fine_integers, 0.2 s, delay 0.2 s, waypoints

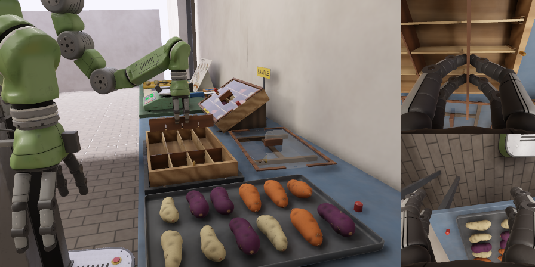R 275 -538 145, 0 0 -100, 0 100 0, 126, tips 18 -74 147, 18 74 147, -18 74 147, -18 -74 147. L 485 66 127, 0 -4 -100, -8 100 -4, 0, tips 19 6 145, 18 -6 146, -18 -6 146, -18 7 145. Base. Camera 489 -951 398, 6 95 -31, 100 -8 -4
27510,-53826,14512,-2,-31393,-11,12610,1842,-7385,14667,1842,7368,14672,-1842,7368,14672,-1842,-7367,14672,48477,6613,12740,1260,-31371,631,0,1880,631,14499,1842,-616,14580,-1842,-568,14573,-1842,687,14537,0,0,0

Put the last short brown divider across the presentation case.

27546,-53835,14574,-1,-31406,-9,12610,1842,-7381,14668,1842,7362,14674,-1842,7362,14674,-1842,-7362,14674,48120,4601,10870,2002,-31266,736,0,1870,-2964,11678,1842,4380,9810,-1842,4395,9808,-1842,-4134,10032,-43,55,4
